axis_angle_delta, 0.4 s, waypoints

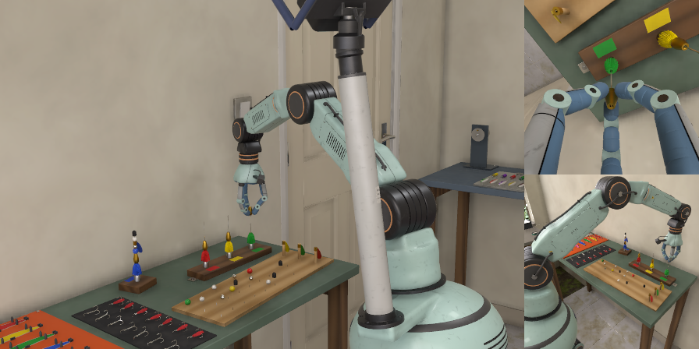R 580 -201 143, 0 1 -100, 84 54 0, 10, tips 0 -12 146, 11 7 146, -12 6 146. Base. Camera -676 1250 679, 62 -75 -22, -77 -63 -2

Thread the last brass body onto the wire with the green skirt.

position: 0.0 0.0 -5.2; gripper: 0.0; thumb: 0.0 0.7 -0.3; index: -0.7 -0.3 -0.3; middle: 0.8 -0.5 -0.4
